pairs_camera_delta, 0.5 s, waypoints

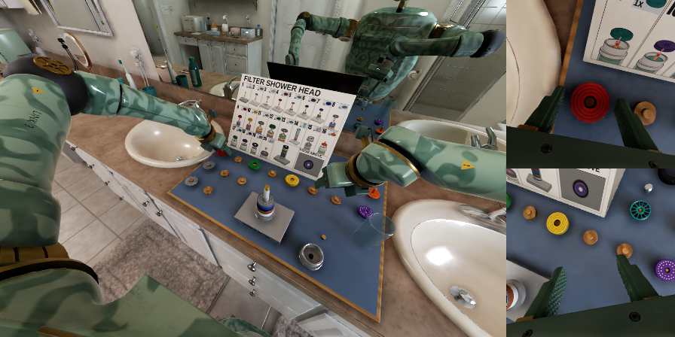R 211 41 459, -4 29 96, 100 -5 5, 64. L -130 -77 719, 26 34 90, 86 35 -37, 64. Base. Camera 492, 0 -70 -71

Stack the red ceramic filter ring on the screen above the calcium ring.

R: position x=+0 y=+0 z=+0 | L: position x=+0 y=+0 z=-1 rotation rx=+0.1 ry=+0.0 rz=+0.0 grip=-23 | base forward=+0 left=+0 turn_left=+0.0
